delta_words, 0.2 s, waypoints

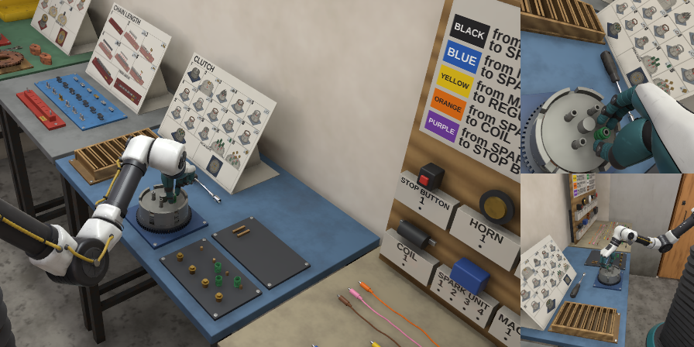R -170 901 1190, -2 100 2, 10 -2 99, 21, tips 15 28 124, 25 63 125, 7 64 125, -10 42 58, -22 41 52. Base. Camera 1852, 4 57 82, 100 -7 0

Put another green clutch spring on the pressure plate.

R right 1 up 1 open 2t500499500i500502500m500502500r500499505l501499504 B500500500
